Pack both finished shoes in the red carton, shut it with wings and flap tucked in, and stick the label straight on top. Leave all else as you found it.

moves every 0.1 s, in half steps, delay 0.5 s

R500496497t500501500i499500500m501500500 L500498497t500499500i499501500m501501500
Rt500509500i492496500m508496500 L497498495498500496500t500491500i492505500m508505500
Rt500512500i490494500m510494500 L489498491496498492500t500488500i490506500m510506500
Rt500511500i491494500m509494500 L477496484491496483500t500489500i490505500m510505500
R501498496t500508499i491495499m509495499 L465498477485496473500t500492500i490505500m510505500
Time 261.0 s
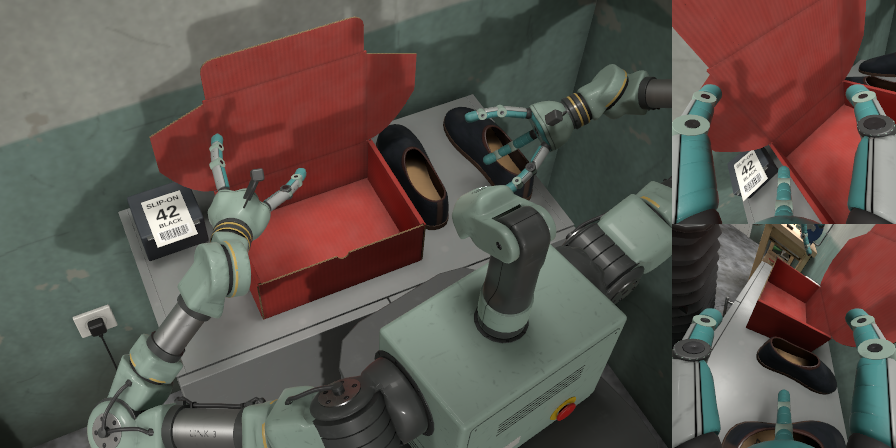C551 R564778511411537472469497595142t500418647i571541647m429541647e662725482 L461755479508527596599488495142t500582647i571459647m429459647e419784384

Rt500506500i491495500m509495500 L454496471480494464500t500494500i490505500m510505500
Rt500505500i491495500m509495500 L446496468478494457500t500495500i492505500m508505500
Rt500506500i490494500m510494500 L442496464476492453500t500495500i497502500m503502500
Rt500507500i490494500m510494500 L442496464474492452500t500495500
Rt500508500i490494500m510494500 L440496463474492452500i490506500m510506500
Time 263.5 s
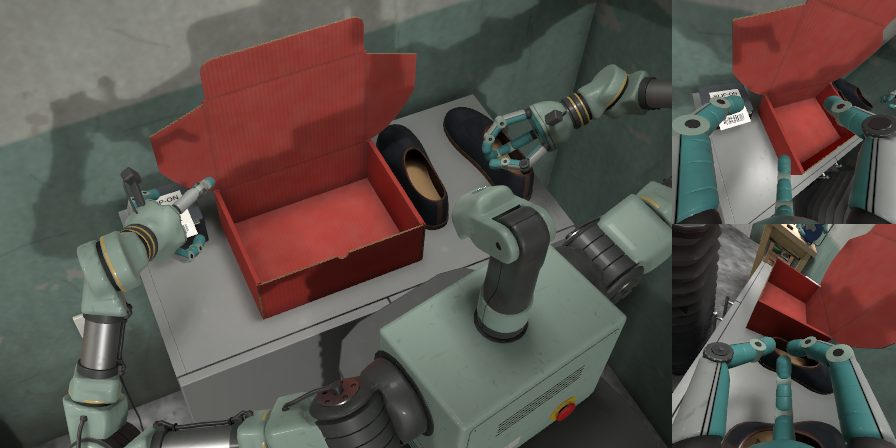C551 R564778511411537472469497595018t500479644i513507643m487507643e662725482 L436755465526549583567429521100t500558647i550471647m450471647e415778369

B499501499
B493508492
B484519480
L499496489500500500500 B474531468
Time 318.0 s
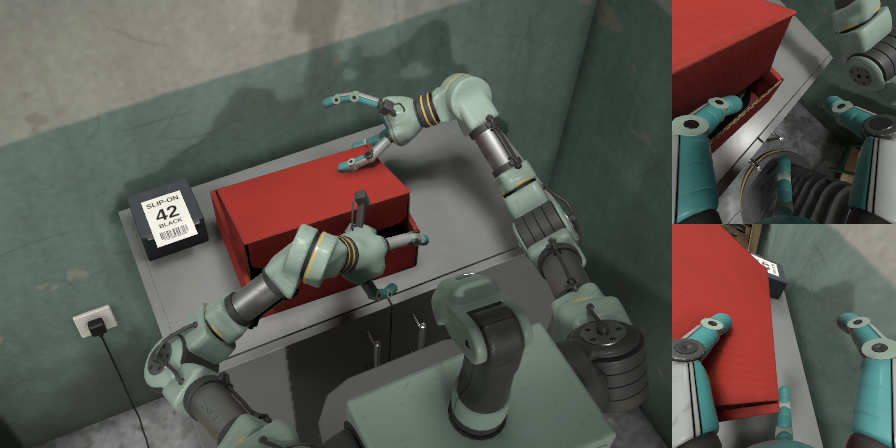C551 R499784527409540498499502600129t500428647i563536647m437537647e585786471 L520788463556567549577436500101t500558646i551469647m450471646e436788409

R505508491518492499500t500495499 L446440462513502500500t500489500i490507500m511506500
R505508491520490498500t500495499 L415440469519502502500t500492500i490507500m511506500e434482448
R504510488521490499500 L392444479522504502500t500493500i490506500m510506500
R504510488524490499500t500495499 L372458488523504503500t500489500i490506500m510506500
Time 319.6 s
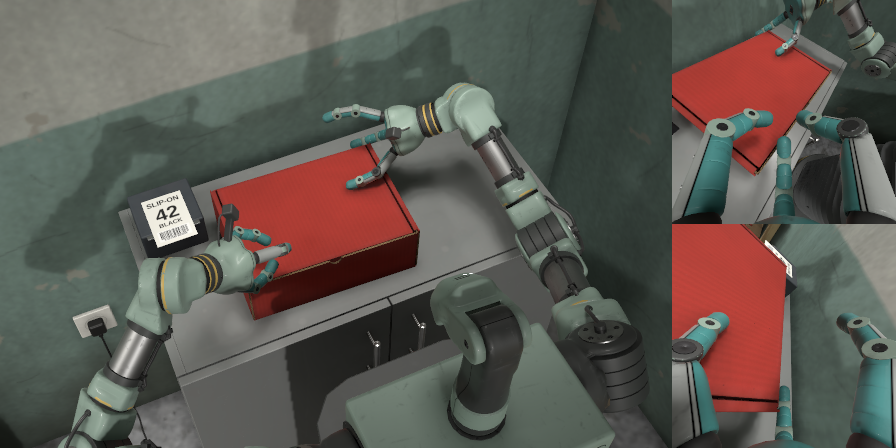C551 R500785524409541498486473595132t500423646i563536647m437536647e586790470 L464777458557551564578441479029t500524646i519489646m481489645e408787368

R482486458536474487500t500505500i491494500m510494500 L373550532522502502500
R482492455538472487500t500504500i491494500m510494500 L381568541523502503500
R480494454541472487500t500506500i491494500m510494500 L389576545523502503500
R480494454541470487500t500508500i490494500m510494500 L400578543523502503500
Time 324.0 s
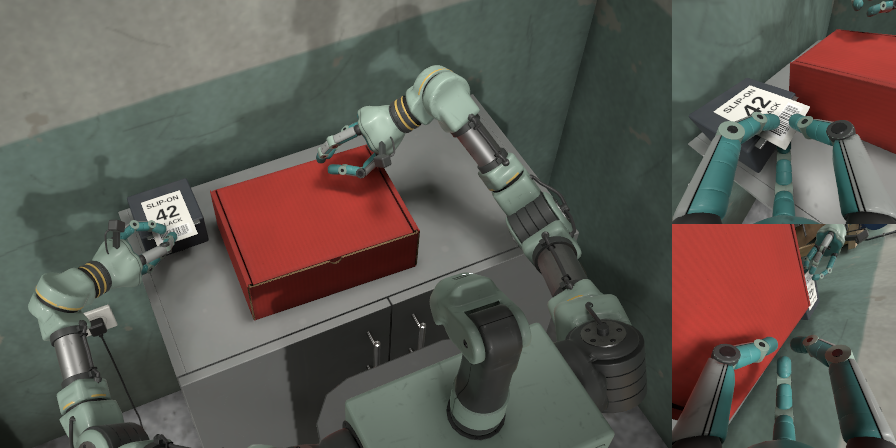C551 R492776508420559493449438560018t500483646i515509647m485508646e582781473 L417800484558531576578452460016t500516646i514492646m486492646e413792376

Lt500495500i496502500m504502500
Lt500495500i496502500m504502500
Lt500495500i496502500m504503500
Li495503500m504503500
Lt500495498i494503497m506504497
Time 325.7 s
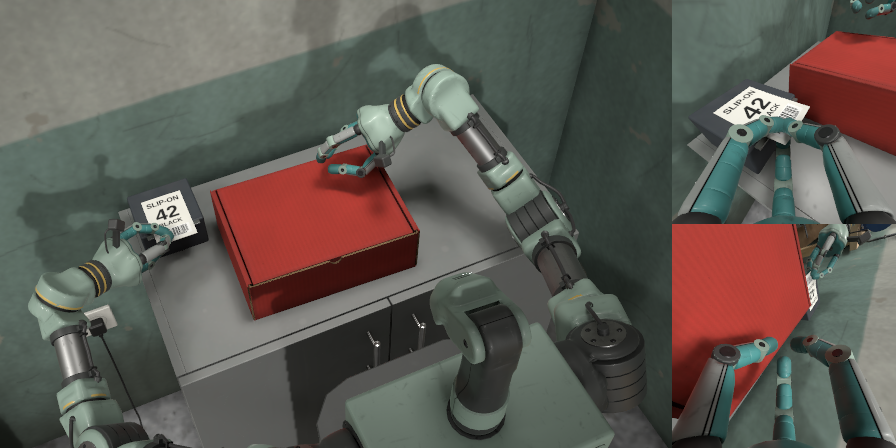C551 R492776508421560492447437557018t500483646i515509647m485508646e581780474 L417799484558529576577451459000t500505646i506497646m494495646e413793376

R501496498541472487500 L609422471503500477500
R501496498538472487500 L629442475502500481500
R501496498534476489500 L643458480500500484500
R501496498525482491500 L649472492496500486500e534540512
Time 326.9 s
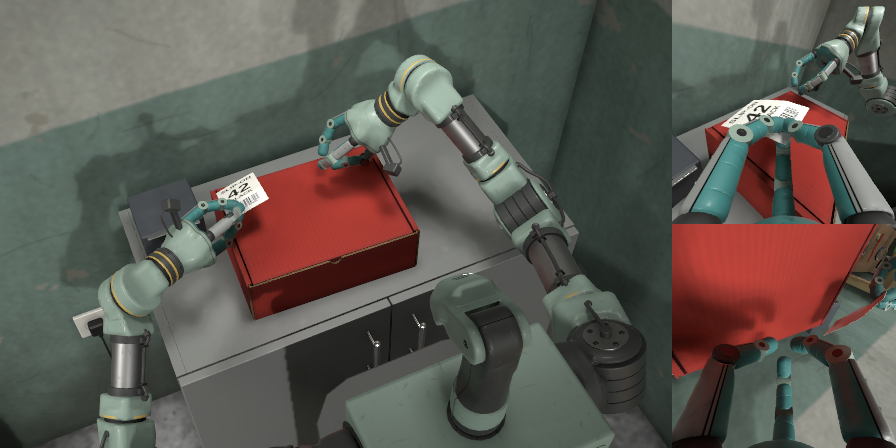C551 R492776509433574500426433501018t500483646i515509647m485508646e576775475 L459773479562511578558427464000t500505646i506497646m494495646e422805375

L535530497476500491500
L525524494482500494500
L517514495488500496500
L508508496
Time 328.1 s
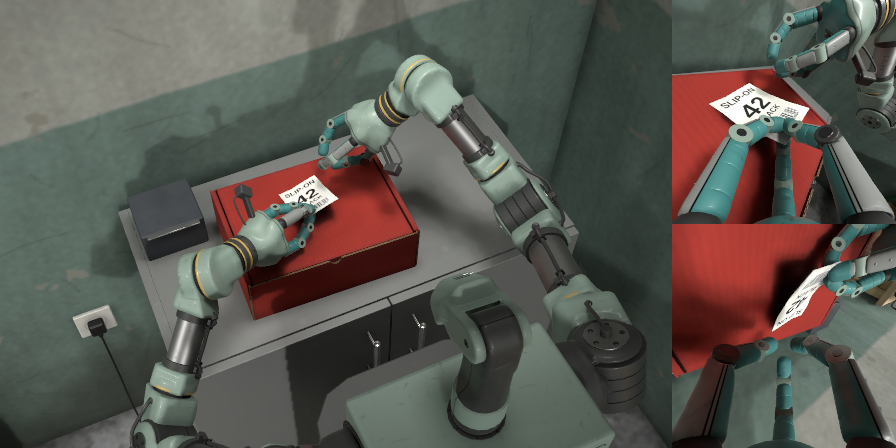C551 R492776509433574500426433500018t500483646i515509647m485508646e576775475 L482783483564525573549414486000t500505646i506497646m494495646e429807384

hold
L500498497499504502500
L500498497496508505500
L498500499493516509500
L497500500489522514500
L496498499489524514500
L496498499489522514500
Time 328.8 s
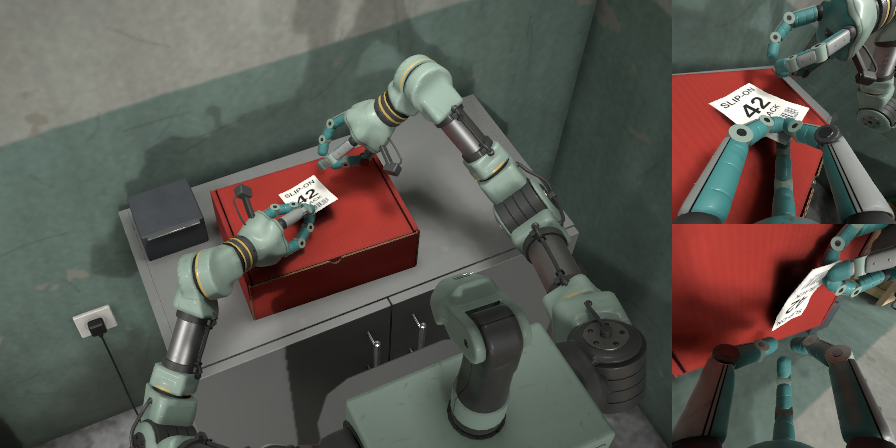C551 R492776509433574500426433500018t500483646i515509647m485508646e576775475 L482783483564525572549414486000t500505646i506497646m494495646e428806384

L497498498493516509500
L500498497495510506500
hold
hold
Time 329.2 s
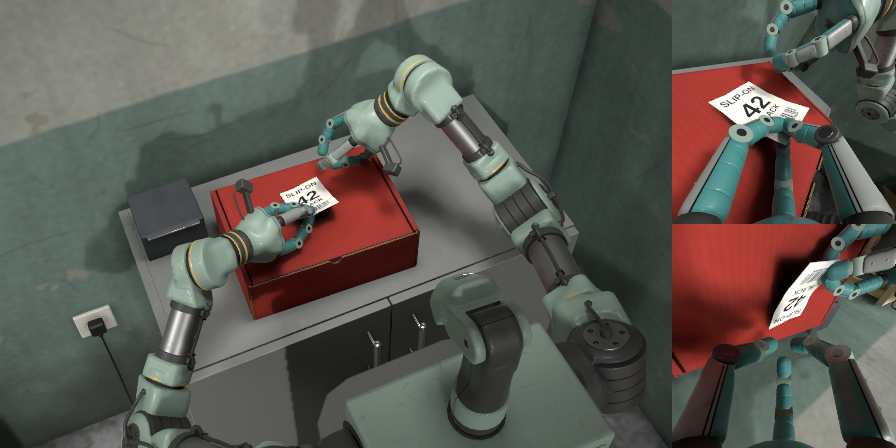C551 R492776509433574500426433500018t500483646i515509647m485508646e576775475 L482783483570533563553416485000t500505646i506497646m494495646e425801387

hold
hold
R484500488496506499500
R464504474490510500500 Lt500487493i484509489m516510489
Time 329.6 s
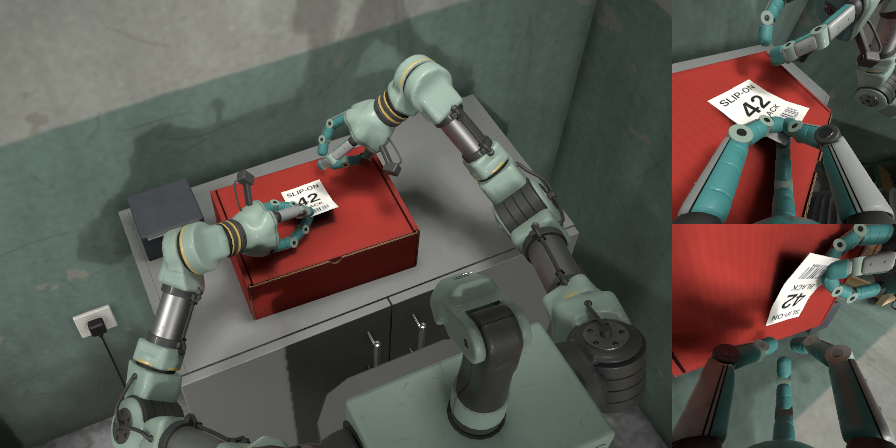C551 R492776509433574500426433500018t500483646i515509647m485508646e576775475 L482784483572537558555418484000t500505646i506497646m494495646e423796389

R439510457484518500500 Lt500495498i494503497m506504497
R426518449482522501500e446518485 Lt500501500i501500500m499500500
R436528455484518500500 Lt500502500i502499500m498499500
R458534467490512500500 Lt500503499i502498499m498498499
R481536482494506501500 Lt500504499i503498499m497498499
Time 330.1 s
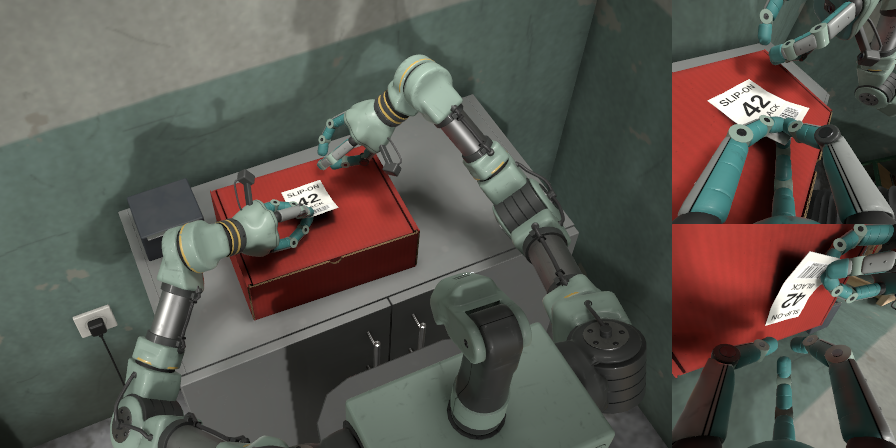C551 R491776508433574500426433502018t500483646i515509647m485508646e575775475 L482784483572537558555418484000t500505646i506497646m494495646e423796390

R496534489 Lt500512500i509495500m489494500
R502532494 Lm487494501
R502528497 Lt500508501m488495501
R502524497 Lm492497500
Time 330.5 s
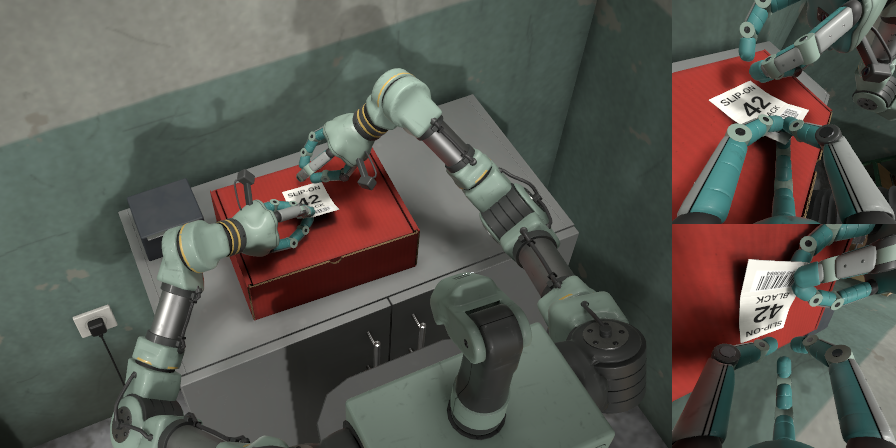C551 R481780502433575500426434515018t500483646i515509647m485508646e568778473 L482784483572537558555418484002t500507647i508496647m492494647e423796390

R502518497
R502512497 Lt500501500
R502508497 Lm500501500
Lm501501500
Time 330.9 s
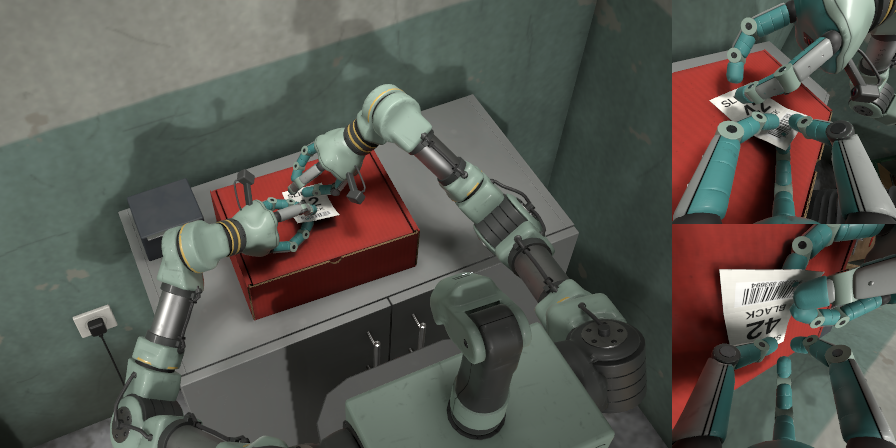C551 R479785500433574500427434517018t500483646i515509647m485508646e569782471 L482784483572537558555418484023t500518646i516491646m482489646e423796390

Rt500496502 Lm502502500
Rt500495503
Rt500494503 Lm502502500
Lm502502501
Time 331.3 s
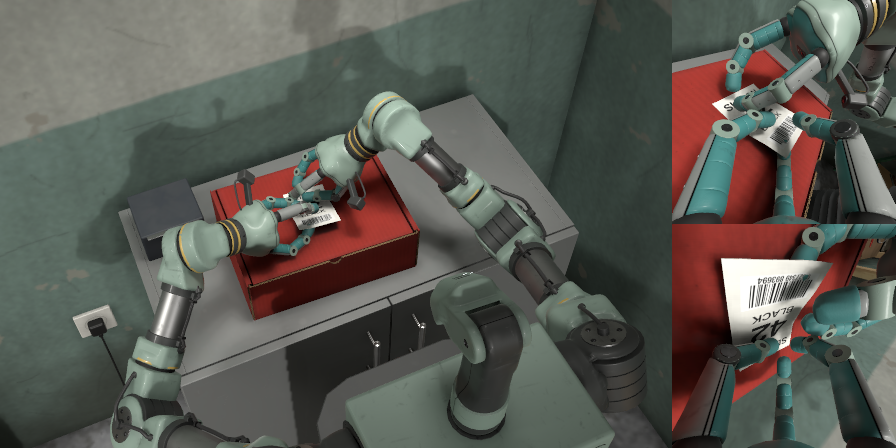C551 R479788500433574500427434517016t500486645i515509647m485508646e569784470 L482783483572537558555418484029t500520647i517490646m476486646e423796390

Rt500493503 Lm502502501
Rt500492504
Rt500491504 Lm501501500
Lm501501500
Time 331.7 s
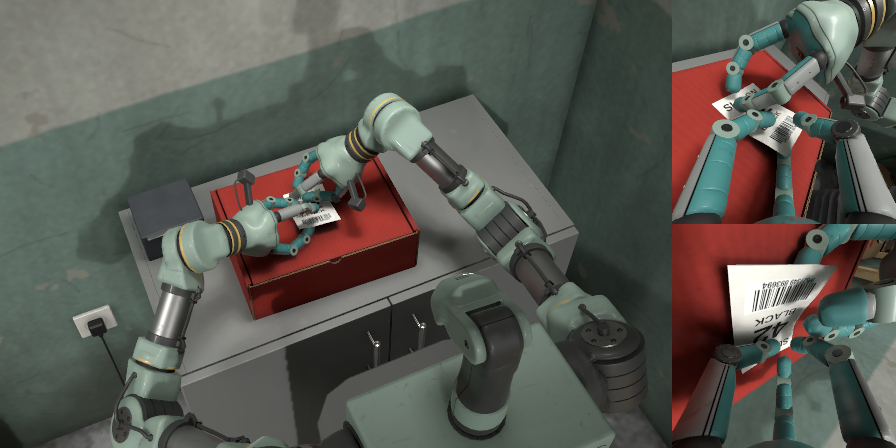C551 R479788500433574500427434517016t500487645i515509647m485508646e569784470 L482783483572537558555418484027t500520647i517490646m479488646e423796390

Rt500492503
Lm501500500
Rt500491503 L502496494
L502496491
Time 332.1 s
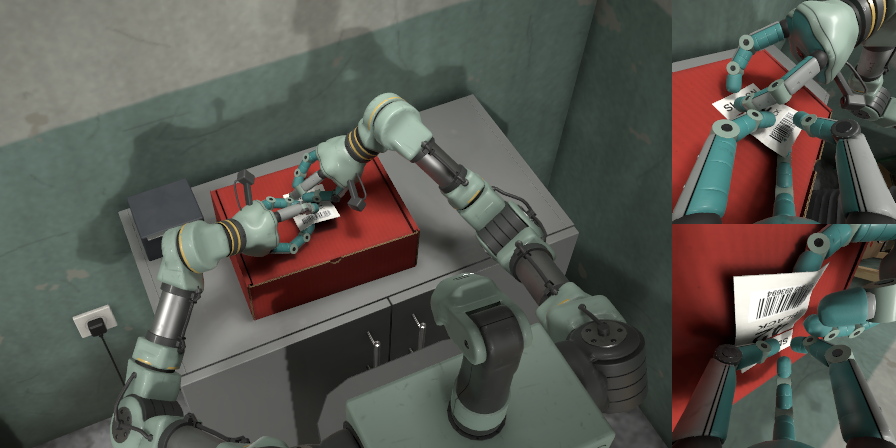C551 R479789500433574500427434517017t500485646i515509647m485508646e569784470 L482784483572537558555418484026t500520647i517490646m481489647e423796390

Rt500491503 L502494484
Rt500491503 L503492480e499506494
L504492475m499502499
Rt500491503 L504490472m498503499
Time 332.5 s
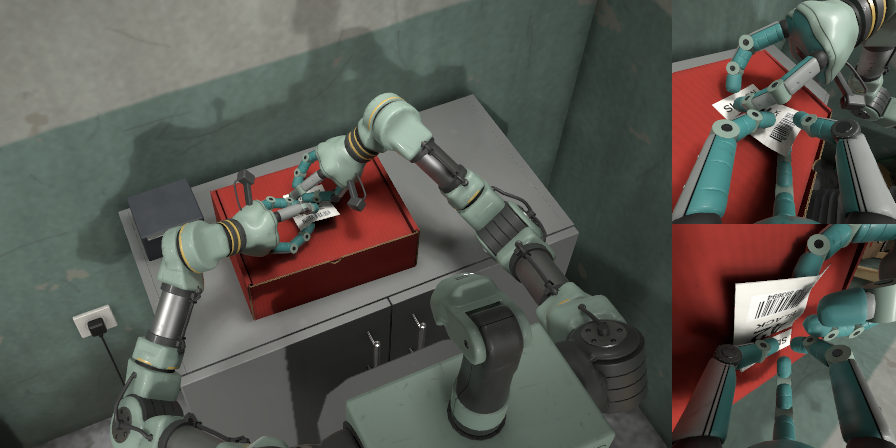C551 R479788500433574500427434517017t500485646i515509647m485508646e569784470 L482783483572537558555418484025t500520647i517490646m482490647e423796390

Rt500491503 L504490470
Rt500491503 L505490468m497504499
Rt500492503 L505490468m497505499
L504490472m497506499
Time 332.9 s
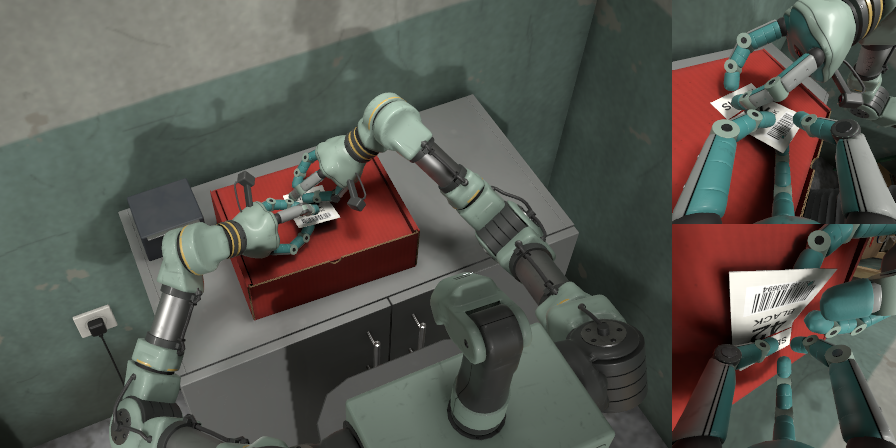C551 R479788499433574500427434517017t500484646i515509647m485508646e569784470 L482783481572537559555418484025t500520647i517490646m484486647e423797388

hold
Lm496507499
L502496491m496507499
hold
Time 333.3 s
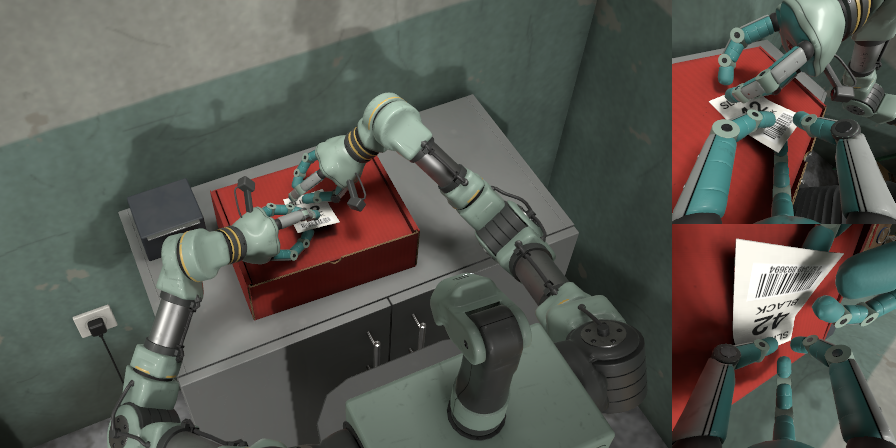C551 R479788499433574500427434517018t500483646i515509647m485508646e569784471 L482782477572537559555418484026t500521647i517490646m483485647e422798386

Lm502499501
Lm503497501
Rt500491503 Lm503497501
hold
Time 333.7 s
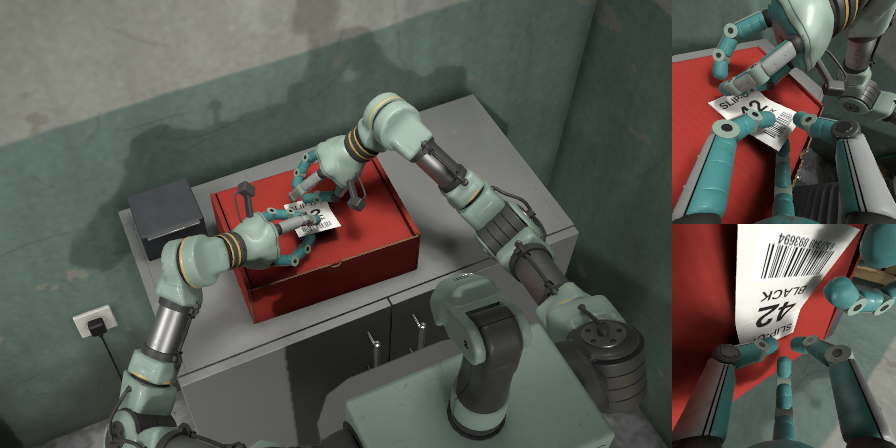C551 R479788499433574500427434517018t500483647i515509647m485508646e569784471 L483781475572537558555418484025t500521647i517490646m481490646e421798385

hold
hold
L502498501
hold
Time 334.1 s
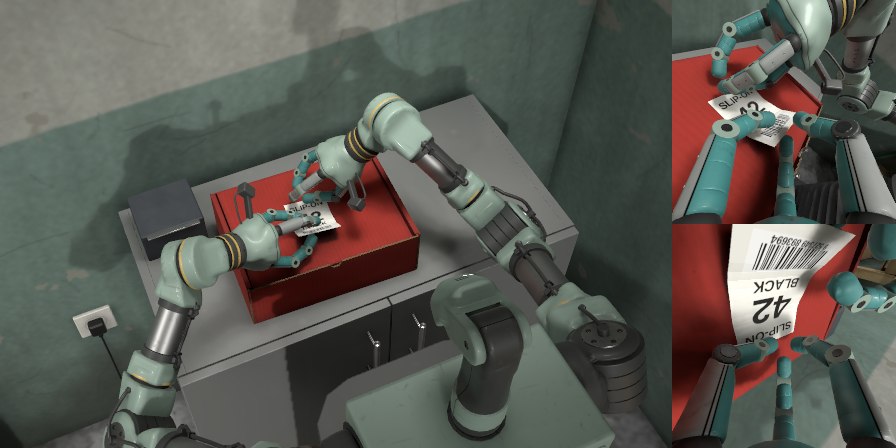C551 R479788499433574500427434517018t500483647i515509647m485508646e569784471 L483781474572537558555418484025t500521647i517490646m481491647e421798384

hold
hold
R501496498
R502488497
R500482490500502500500
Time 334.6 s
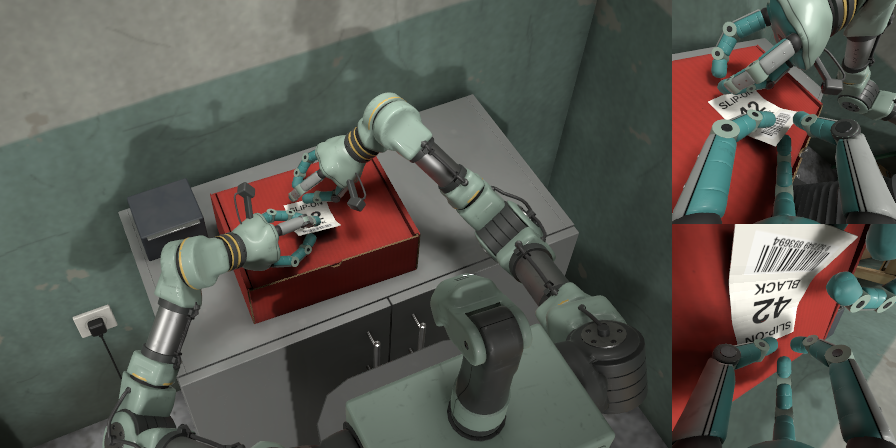C551 R479788499433574500427434517018t500483647i515509647m485508646e569784471 L483782475572537558555418484025t500521647i517490646m482490647e421798384

R501482483
R500492480t500496501
R501502483t500499500
R501512488t500504499
R501518493t500505499
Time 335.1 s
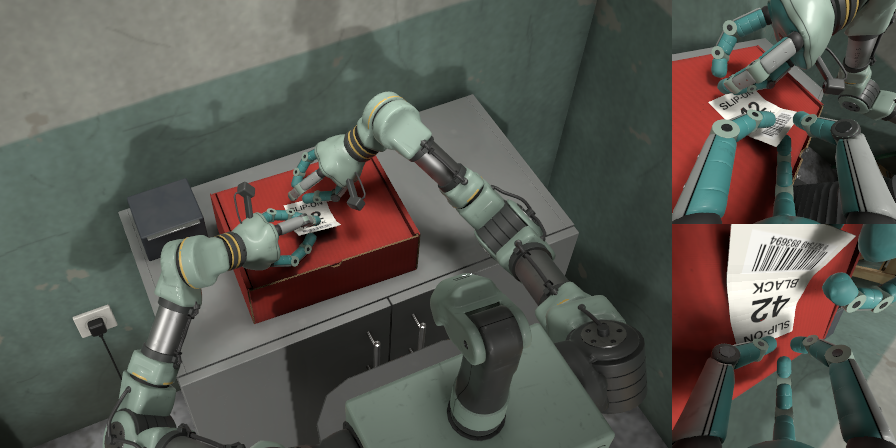C551 R479787499433574500427434518020t500479648i515509647m485508646e569783471 L482782475572537558555418484025t500521647i517490646m482490647e421798385

R501516496t500504499
R501512498t500502499
L502498497
L502498494
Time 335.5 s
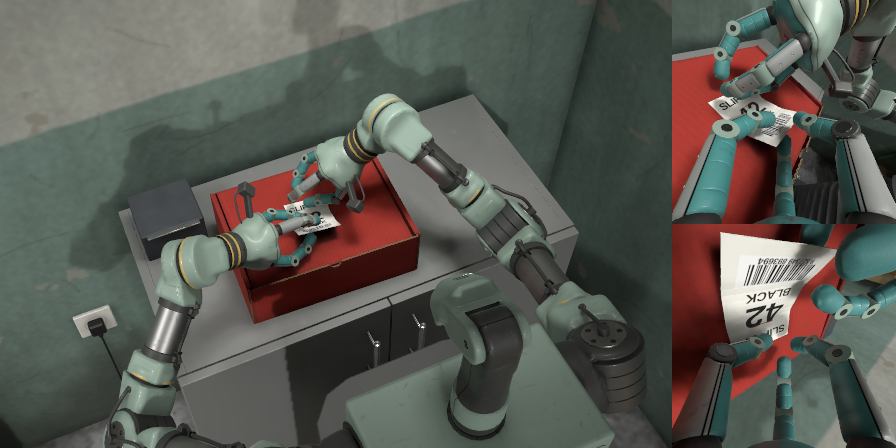C551 R479787497433574501427434518021t500478648i515509647m485508646e569784471 L483782475572537558555418484025t500521647i517490646m482490647e421798385

Rt500496502 L503498487
L504498482
Rt500494503 L505498478
L503498480
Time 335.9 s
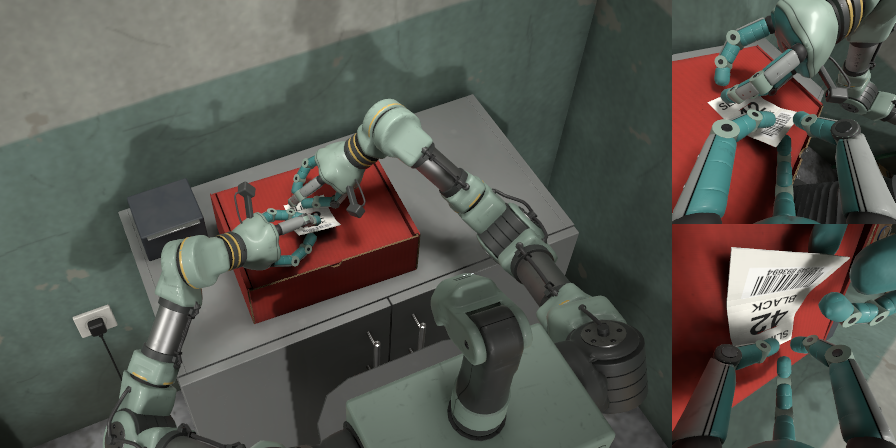C551 R479789496433574500427434518016t500486645i515509647m485508646e570785470 L483782475572537558555418484025t500521647i517490646m482490647e421798385

Rt500493503 L502498484
Rt500493503
Rt500492503
hold
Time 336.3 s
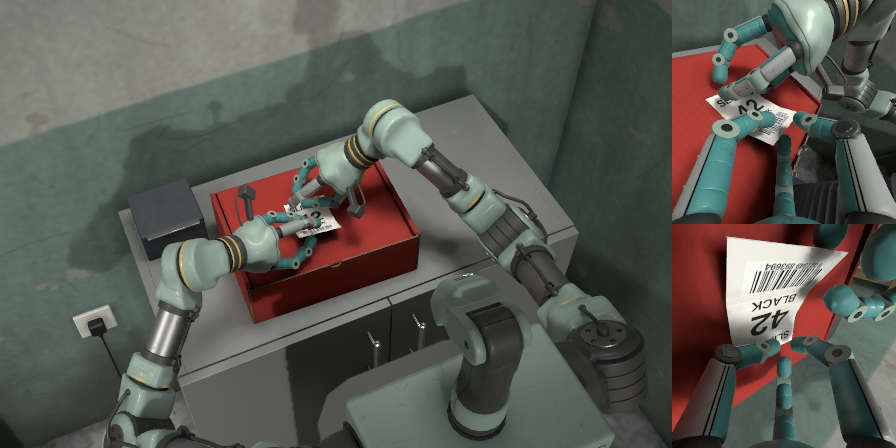C551 R479789497433574500427434518016t500486645i515509647m485508646e570785470 L483782472572537558555418485025t500521647i517490646m482490647e421798383

Rt500491504
Rt500491504
Rt500490504
hold
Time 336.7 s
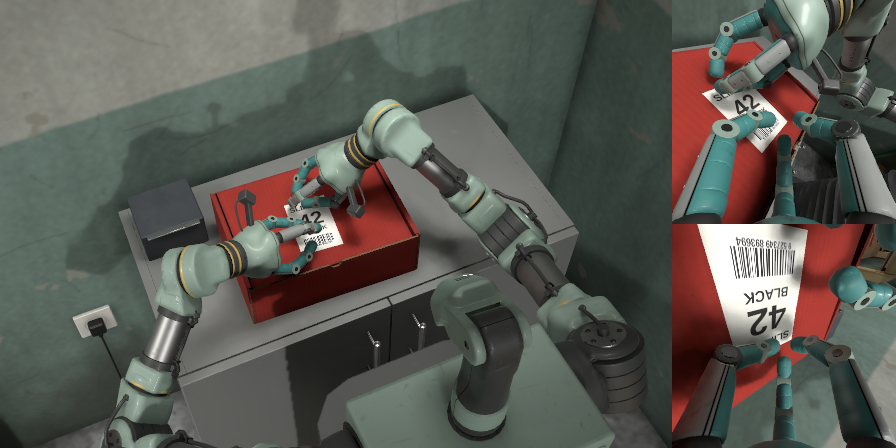C551 R479789497433574500427434518016t500486645i515509647m485508646e570785470 L483782471572537558555418484025t500521647i517490646m482490647e420799382

R500504497t500489504 L500494497
R503504490e494508495 L483484489
R506504482e499512494 L463470479
R510504467t500488504e508516493 L432454464500500503500
R515504456e515518494 L409440451504502508500t500504500i504497500m497498500
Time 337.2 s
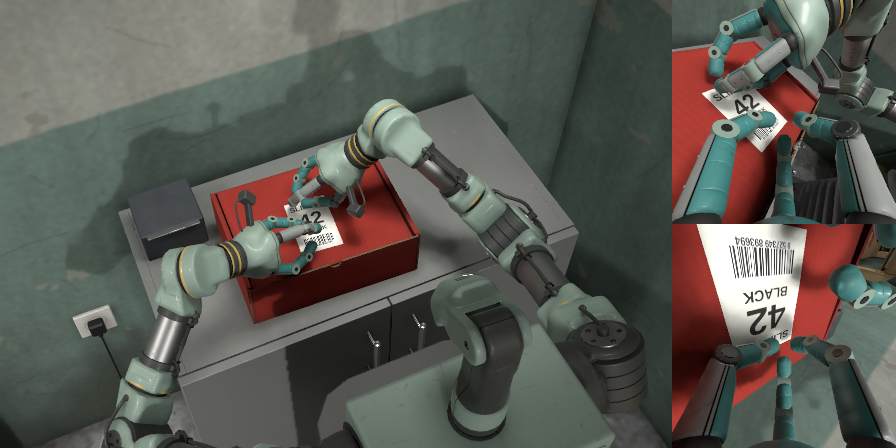C551 R479789497433574500427434518017t500485646i515509647m485508646e570785470 L483782471572537558555418484025t500521647i517490646m482490647e420799382

R518506448t500488504e519518495 L393436441509502517500t500513500i511493500m489493500
R519506444t500488504e519518495 L387440439515502530500t500520500i518489500m483490500
R519506444e519516495 L387446439520502539500t500525500i522487500m478487500
R519506444e519516495 L389448441524504544500t500525500i524487500m477486500
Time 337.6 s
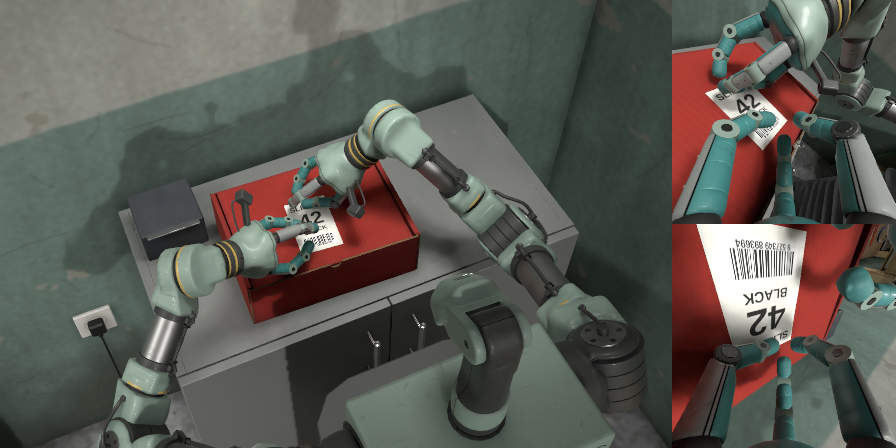C551 R479789495433574501427434518017t500485646i515509647m485508646e570786470 L480780469572537558555418485025t500521647i517490646m482490647e417796379

R519506444e518514496 L392452443525504545500
R519506444498500499500e518512496 L398454445524504544500
R515506446e512510497 L419464457518502535500
R507504449e504510495 L447474471513502526500t500501500i501499500
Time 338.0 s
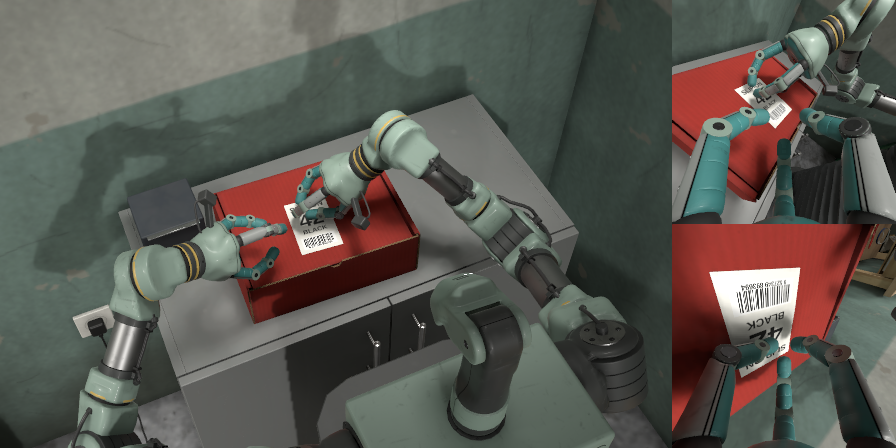C551 R482789488433574501427434518017t500484646i515509647m485508646e574788469 L464771461569541560563425480054t500536647i530482647m470483647e408786369

R492504458t500489503 L472484483
R475504473
R465504496
R461504520 Lm499500500
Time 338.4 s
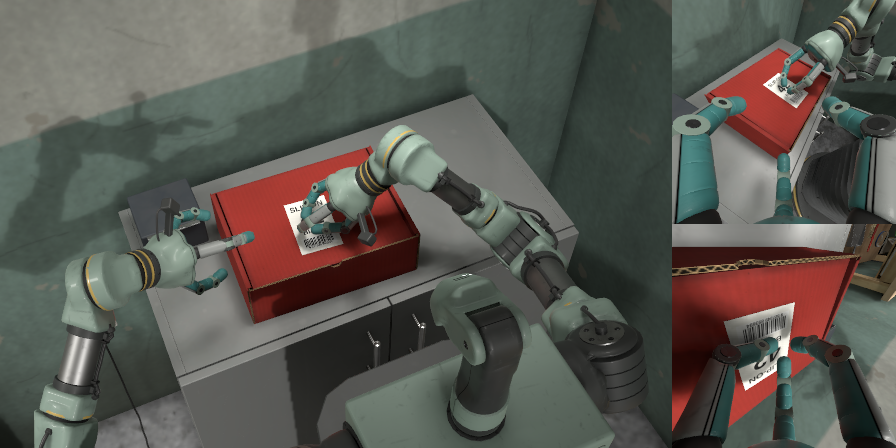C551 R484789480433574501427434518018t500483646i515509647m485508646e577790469 L446764452559548565578444470098t500557647i550472647m451471647e401776358

R463504547t500491503
R466504565t500492503
R472504577t500493503e460490496
R475504580
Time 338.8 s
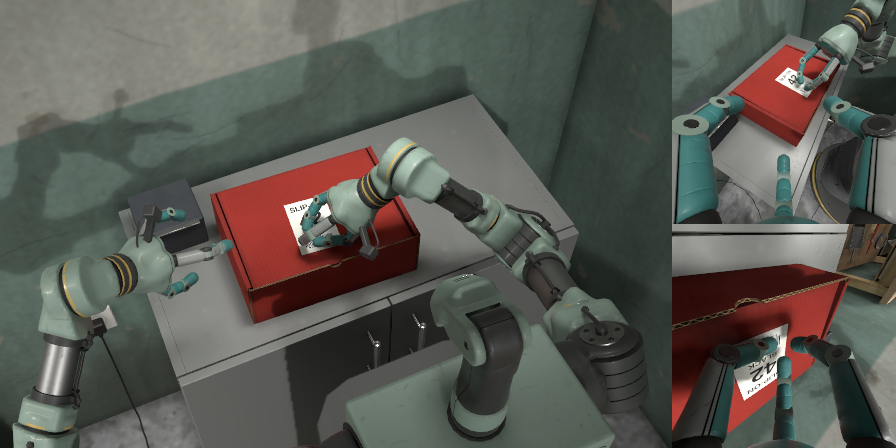C551 R483789475433574501427434518019t500482646i515509647m485508646e575790469 L441762450555550566582452468099t500558647i550471647m451471647e400774355

R482504580
R492504575t500492503
R515504562
R538504548t500492504
